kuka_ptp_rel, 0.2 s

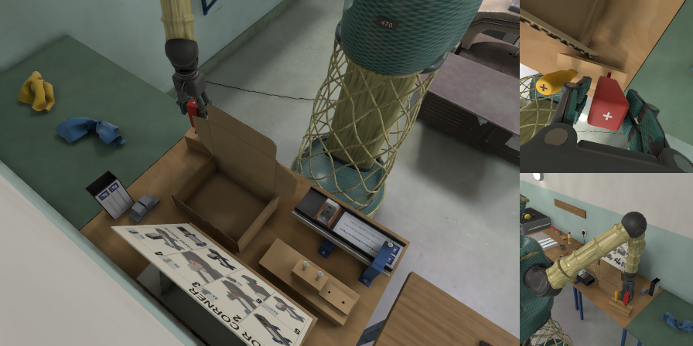R joints 140 33 -7 121 -62 -23 26, 566 -434 194, 0 0 -100, 10 -99 0, 59. Torso joints 827. Base. Camera 1102 125 988, -46 -27 -84, -51 86 0

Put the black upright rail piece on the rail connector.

PTP_REL {A1 2.02, A2 0.41, A3 -0.09, A4 0.48, A5 0.97, A6 -1.57, A7 -1.04}
